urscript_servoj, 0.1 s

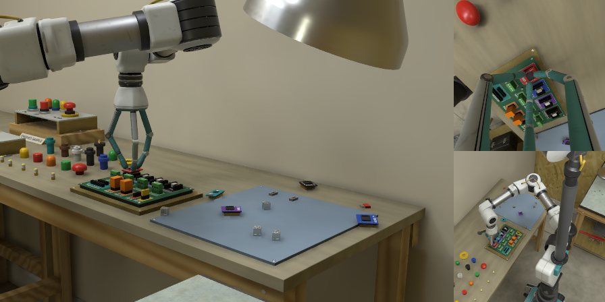R joints 109 34 -108 103 -82 77 -54, 491 -66 44, 0 0 -100, 50 -87 0, 22, tips 0 -17 199, 15 9 199, -15 9 199. Torso joints 280. Base. Camera -448 -1244 418, 72 66 -22, 67 -74 2
servoj([1.8951, 0.6015, -1.8856, 1.7936, -1.4282, 1.3511, -0.9468])
rq_move(223)
set_thumb([0.000, -0.017, 0.199])
set_index([0.015, 0.009, 0.199])
set_middle([-0.015, 0.009, 0.199])
set_torso([0.280])
set_base([0.000, 0.000, 0.0000])

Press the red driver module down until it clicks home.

servoj([1.8804, 0.5959, -1.8940, 1.7866, -1.4392, 1.3408, -0.9480])
set_thumb([0.000, -0.018, 0.200])
set_middle([-0.015, 0.009, 0.200])
set_base([0.000, 0.000, 0.0004])
